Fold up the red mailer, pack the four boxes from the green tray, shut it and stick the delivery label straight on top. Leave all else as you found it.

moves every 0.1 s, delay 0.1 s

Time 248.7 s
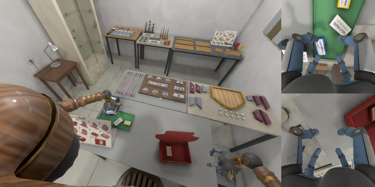C550 R639735284489599509485490598090t500445679i554500678m500555679r446500679e644624182 L421749407500600499565499424090t500555679i555500679m500445678r445500679e379626330

L481516520501493501500e519508512
L489516511501496500500e516508508
L495510505
L498504501
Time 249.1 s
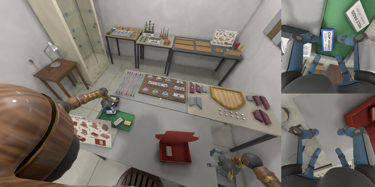C550 R639735284489599509485490598090t500445679i554500678m500555679r446500679e644624181 L413756415500600499572499431090t500555679i555500679m500445678r445500679e385628333

L500501499501500501500
hold
hold
hold
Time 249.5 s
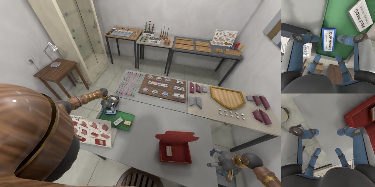C550 R639735284489599509485490598090t500445679i554500678m500555679r446500679e644624182 L413756416500600500572500431090t500555679i555500679m500445678r445500679e385628333

L499508498500501500500t500505501i506500500m500494501r494500500
L499517498
L500519498500501500500t500504500
L499517499i502500500
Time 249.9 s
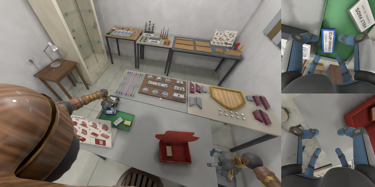C550 R639735284489599509485490598090t500445679i554500678m500555679r446500679e644624182 L413761415500600499572500430099t500559679i559500679m500441679r441500679e389632334

L500515499501501500500
L499514499
L500513499
L500511499
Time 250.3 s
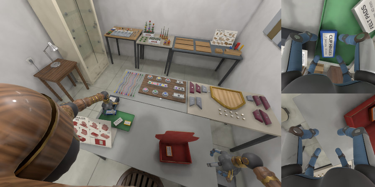C550 R639735284489599509485490598090t500445679i554500678m500555679r446500679e644624182 L412769415500600500571500429101t500560679i560500679m500440679r440500679e395635335

L500505498
L500501495
L499499491e495498498
L499499489e493498497
